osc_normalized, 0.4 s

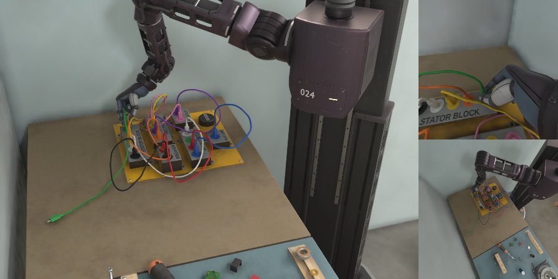R 166 -549 48, 59 30 -75, 30 -94 -14, 1, tips 15 29 105, 14 47 106, 6 38 53, -9 36 47, -18 35 43. Base. Camera 1184 294 829, -73 -41 -55, -48 88 -1

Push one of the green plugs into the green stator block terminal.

[-0.005, 0.008, 0.000, 0.013, 0.006, -0.394, 1.00, 0.000, 0.000, 0.000, 0.000, 0.000, 0.000, 0.000, 0.000, 0.000, 0.000, 0.000, 0.000, 0.000, 0.000, 0.000, 0.000, 0.000, 0.000]
